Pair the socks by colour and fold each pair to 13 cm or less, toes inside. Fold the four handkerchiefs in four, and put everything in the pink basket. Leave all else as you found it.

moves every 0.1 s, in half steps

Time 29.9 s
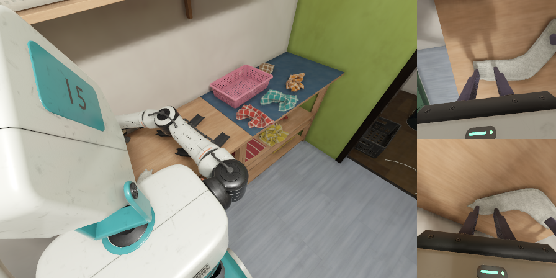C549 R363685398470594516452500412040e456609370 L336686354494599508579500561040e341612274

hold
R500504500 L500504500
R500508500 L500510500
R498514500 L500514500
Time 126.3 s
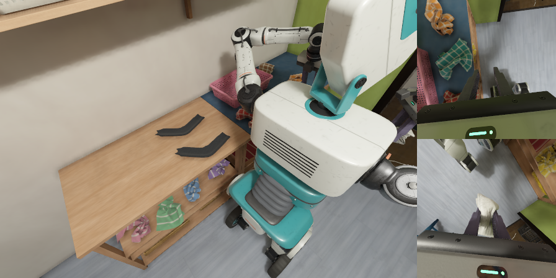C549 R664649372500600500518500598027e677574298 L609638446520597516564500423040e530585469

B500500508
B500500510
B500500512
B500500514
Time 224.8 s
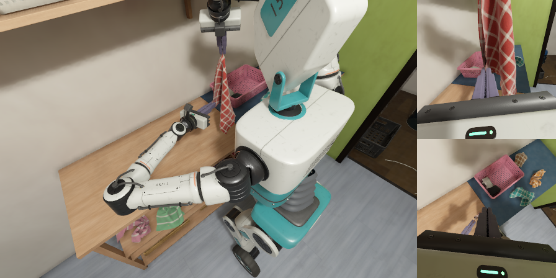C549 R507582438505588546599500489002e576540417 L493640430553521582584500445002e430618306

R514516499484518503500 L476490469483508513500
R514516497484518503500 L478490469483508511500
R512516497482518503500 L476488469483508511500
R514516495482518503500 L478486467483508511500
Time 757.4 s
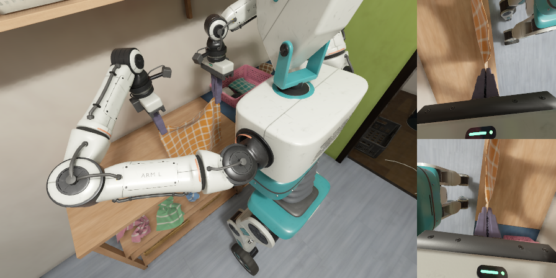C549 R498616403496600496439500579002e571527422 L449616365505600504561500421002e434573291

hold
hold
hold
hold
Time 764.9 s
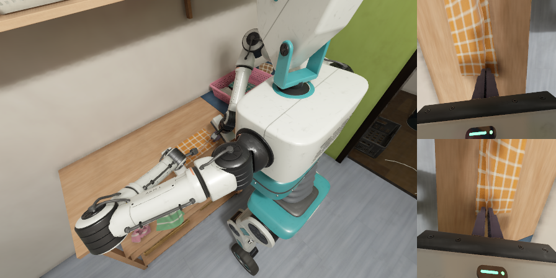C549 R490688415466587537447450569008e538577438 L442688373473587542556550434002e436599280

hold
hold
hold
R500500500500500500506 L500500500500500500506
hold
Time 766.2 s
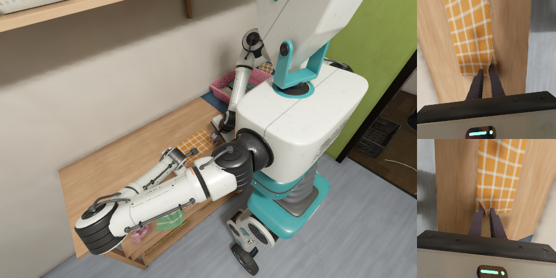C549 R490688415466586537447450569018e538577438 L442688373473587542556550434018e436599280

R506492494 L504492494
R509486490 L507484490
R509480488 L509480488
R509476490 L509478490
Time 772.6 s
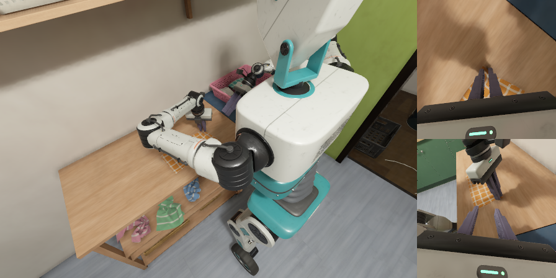C549 R507665440435562456471533590045e621597464 L475690436502598521599500487011e444606354

L498504500498500500494
L498504500498500500494
hold
L500504498
hold
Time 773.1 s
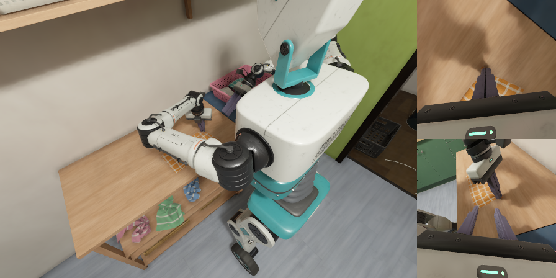C549 R507665440435562456471533590045e621597464 L475690436502598521599500487001e445606355

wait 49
L500498498500502498500
L502492498502504496500
L502486496502504496500
L502482496500504496500
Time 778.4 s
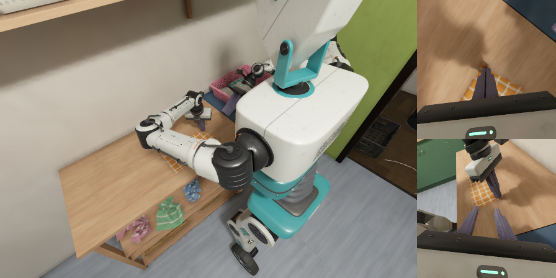C549 R507665440435562456471533590045e621597464 L475689435505598522599498485001e444606353

L502478496500504496500
L504478496502504496500
L506476494502506496500
L504472492502508494500
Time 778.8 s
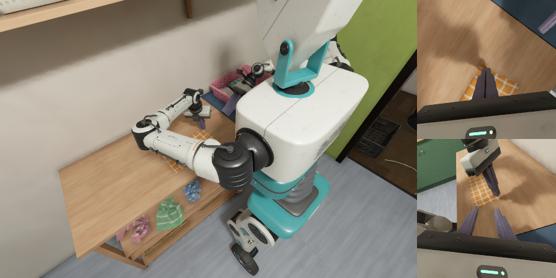C549 R507665440435561456471533590045e621597464 L476684434509597522598496482001e442604351

L507468488502508492500e485484481
L509468486502508492500
L509464484502510492500
L509460484502510492500
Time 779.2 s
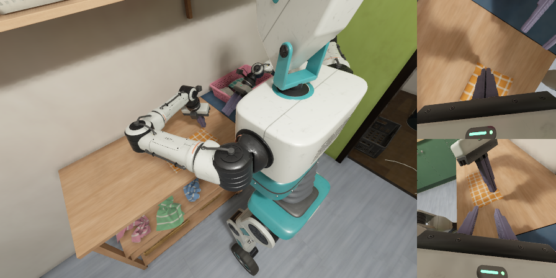C549 R507665440435561456471533590045e621597464 L478677432515596524597491476001e439601347

L511458483502508492500
L511458483504508492500
L507474488
hold
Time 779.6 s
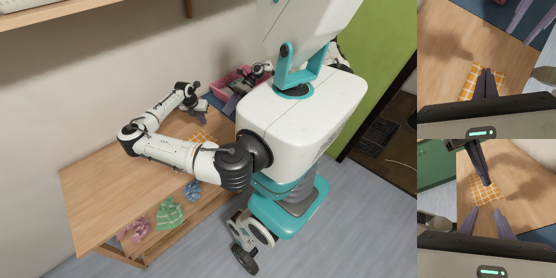C549 R507665440435562456471533590045e621597464 L480668428521594525594487469001e436599342

hold
hold
L492522508494496504511
L485542517489490509523
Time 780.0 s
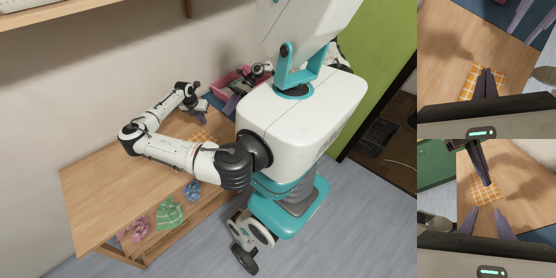C549 R507665440435562456471533590045e621597464 L479670429520595524595487471001e437600343

L483548521489488511500
L485544519491488514535e522502539
R500500500 L487540515491488514500e524500539
L487534513491488514500
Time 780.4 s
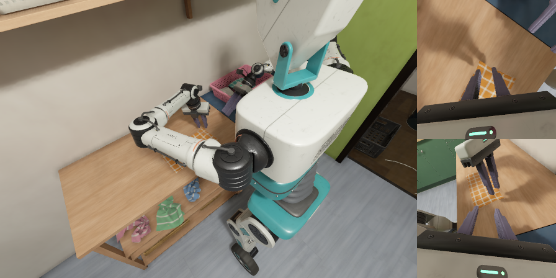C549 R507665440435562456471533590045e621597464 L476679432511598518598493479030e442601352

L489534511491490510500
L493532510496494506500
L496526508498496504500
L496522506498496504500
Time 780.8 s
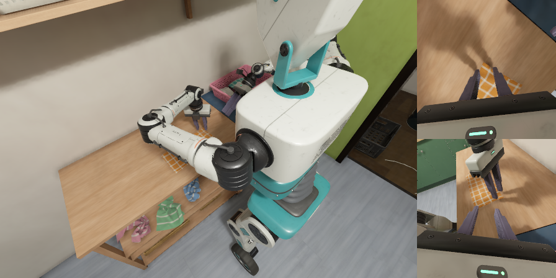C549 R507665440435562456471533590045e621597464 L474687435503599513599499486036e446603357

L498520504498496504500
L498516500
L500512500500500500500
L500510500
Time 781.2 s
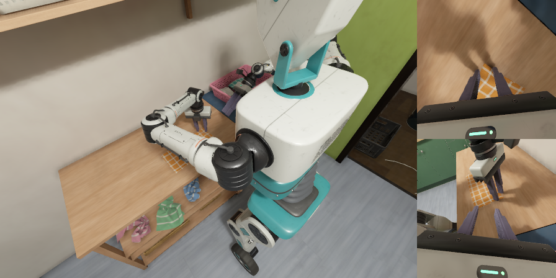C549 R507665440435562456471533590045e621597464 L473690435501599512599500488036e447605359

hold
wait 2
L500504500500500500492
hold
L500504500500500500492
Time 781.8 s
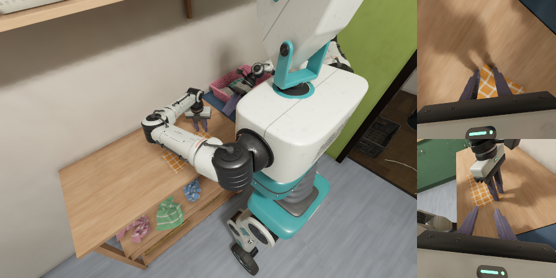C549 R507665440435562456471533590045e621597464 L474690435502599512599500488031e447605359

hold
hold
hold
L500504500500500500495
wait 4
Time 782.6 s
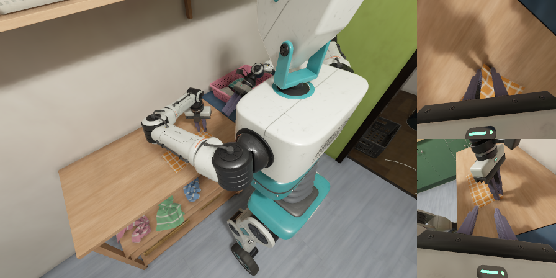C549 R507665440435562456471533590045e621597464 L474690435502599512599499488023e447606359

hold
L498504498500500502493
hold
hold
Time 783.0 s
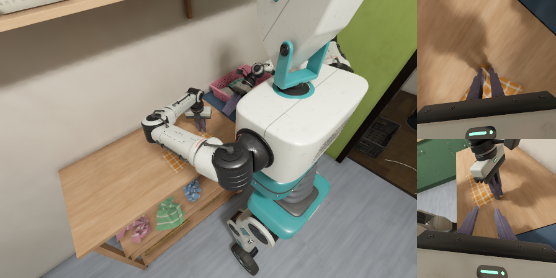C549 R507665440435562456471533590045e621597464 L474690435501599512599500488017e447605359

L498504500500500500500
L498504500500500500495
hold
hold
hold
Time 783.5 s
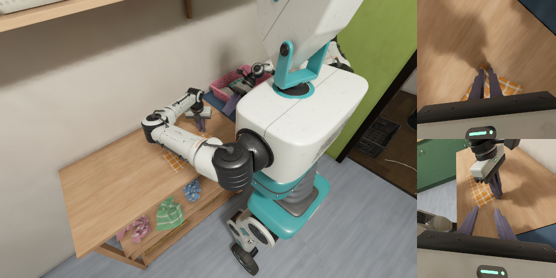C549 R507665440435562456471533590045e621597464 L474690435502599512599500488012e447605359

L498504498500500500494
L498504498500500500494
hold
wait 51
L500498498500502500500
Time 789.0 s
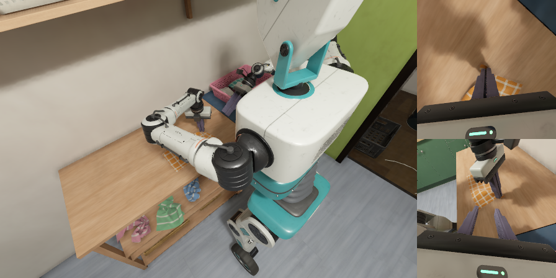C549 R507665440435562456471533590045e621597464 L474690435502599513599500488003e447606358

L500492498502504498500
L500486498504504496495
L502482496504504496500
L504478494502504496500
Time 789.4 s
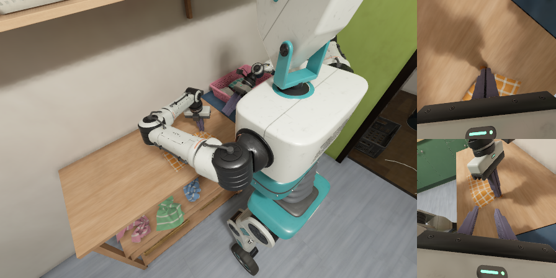C549 R507665440435562456471533590045e621597464 L474688435504599515599498485002e445605356

L504476494502504494500
L504476494504506492500
L506474492506508492500e483486477
L507470490506508492500
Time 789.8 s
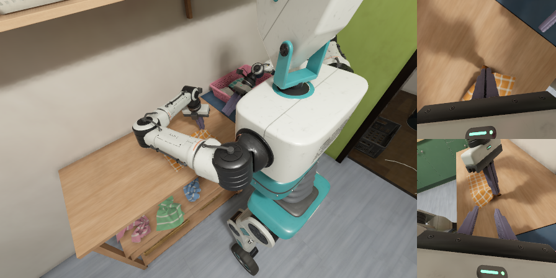C549 R507665440435562456471534590045e621597464 L475682433510598518598494480002e442603352

L509466488507508490500
L511464487507508490500
L513462485507508490500
L513460483507508490500
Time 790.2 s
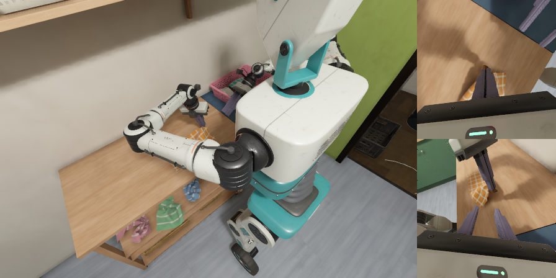C549 R507665440435561456471534590045e621597464 L477674430517596522596489474002e438601346

L511460485506508492500
L507474490504506496500
hold
L502500500
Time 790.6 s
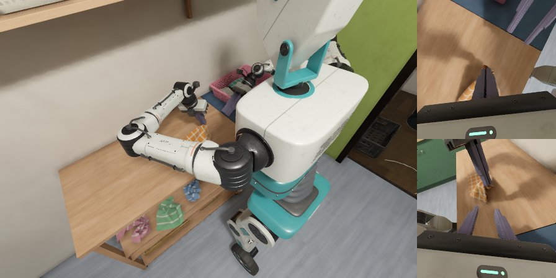C549 R507665440435561456471534590045e621597464 L479669428522594525594487469002e436599342

hold
hold
hold
hold
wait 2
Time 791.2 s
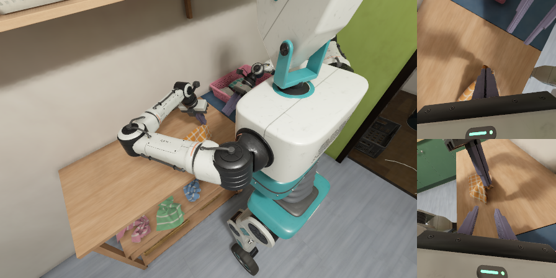C549 R507665440435562456471533590045e621597464 L479669428522595525594486469002e436599342

R486504495496500502500 L496502502500502498500
R472510490494498502497 L490504503502504498500
R463514488492496504500 L486506503502504498500
R459514488492496504500 L484506505502504498500
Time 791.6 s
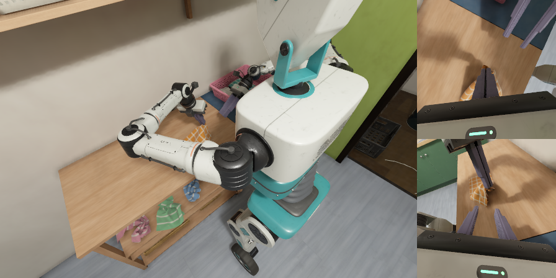C549 R502667438435559452468537588043e616600465 L477669429523594525593486467002e436600341

R455516486492496504500 L484506505502504498500
R453516483492496504496 L484508505502506498500
R453516485492498504500 L484508507
R457514488492498504500 L486506507502504500500
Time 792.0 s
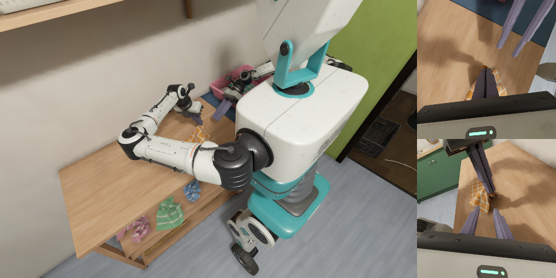C549 R492670435435554446465542584038e605606466 L473671430525593525592485464002e436602341

R463512488492496504500 L488506505502506500500
R470510490492496504500 L490504503
R482506495 L494502502500502498500
hold
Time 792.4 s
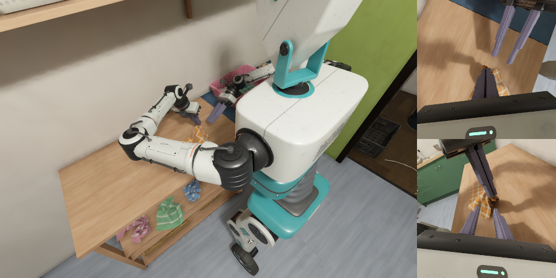C549 R485672433435549442462545580038e598612466 L471672431527593525591485461002e436603341

hold
hold
R488508497502492504500
R474514493502484508500
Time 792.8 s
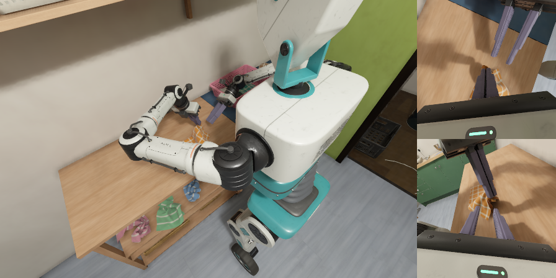C549 R484673433436549441459544580038e597613465 L471672431527593525591484461002e436603341

R470518490501480510500
R472516490501480510500
R477514489501480510500
R481512489502480508500
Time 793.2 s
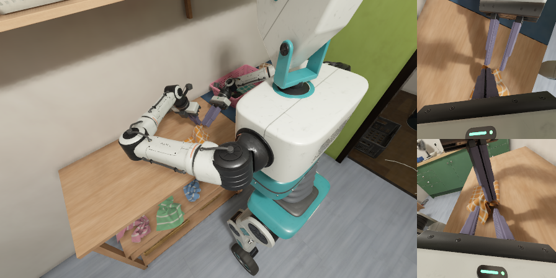C549 R478676431442545431444540573038e585619462 L471672431527593525591485461002e436603341

R483512489502484506500
R485512487502488506500
R487510483502488506500
R491510481502488506500
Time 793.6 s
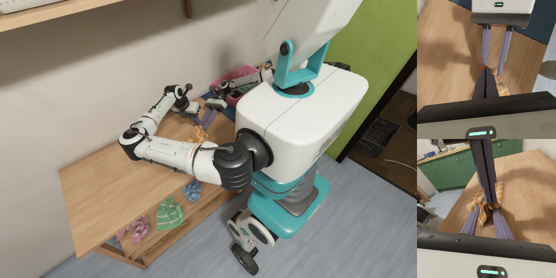C549 R475679428448543426434536566038e577622459 L471672431527593525591484461002e436603341

R493510482502488506500
R495510482502488506500
R497508480502488504500
R499506480502488504500
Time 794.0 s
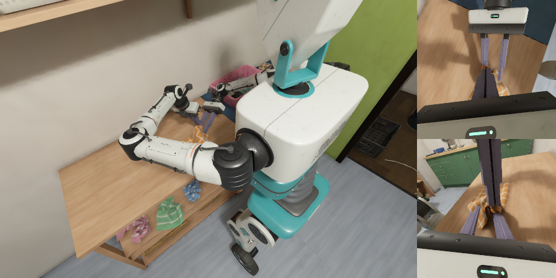C549 R474681423454541421427533560038e571624456 L471672431527593525591484461002e436603341

R501504488
hold
hold
hold
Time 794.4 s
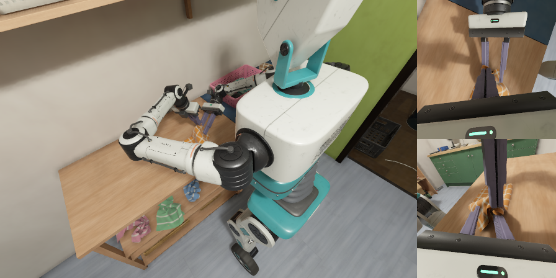C549 R474681422456541420425531558038e570625455 L471672431527593525591484461002e436603341

hold
R500500500500500500491
R498500502
hold
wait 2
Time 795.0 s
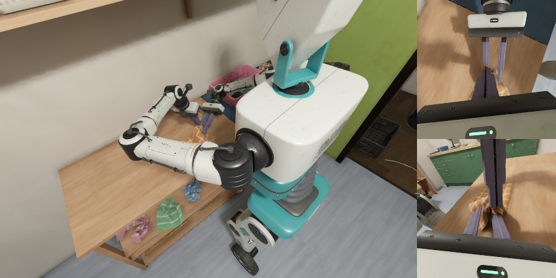C549 R473681422456541420425531558029e570625455 L471672431527593525591484461002e436603341

hold
R500500500500500500492
hold
hold
hold
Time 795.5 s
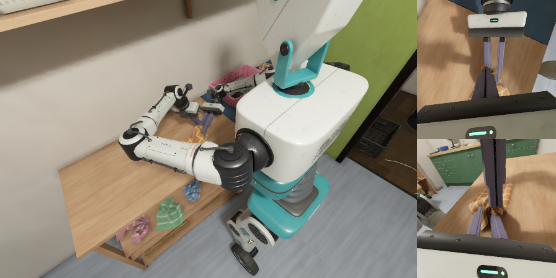C549 R473681422456541420425531558021e570625455 L471672431527593525591484461002e436603341

R500500500500500500490
R498500500500500500490
hold
R500500500
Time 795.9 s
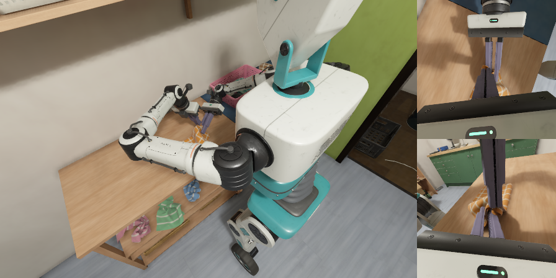C549 R473681422456541420425531558011e569625455 L471672431527593525591484461002e436603341

R500500500500500500495
R500500500500500500495
R500500500500500500495
hold
hold
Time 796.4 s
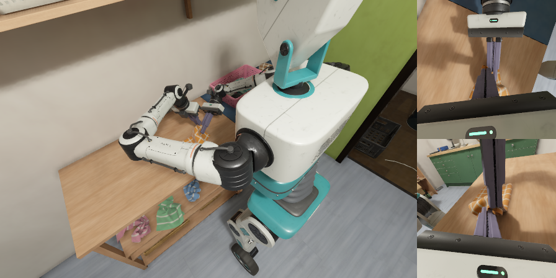C549 R473681422456541420425531558003e569625455 L471672431527593525591484461002e436603341

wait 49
L500500500500500500510
L500500500500500500509
hold
hold
L500500500500500500510
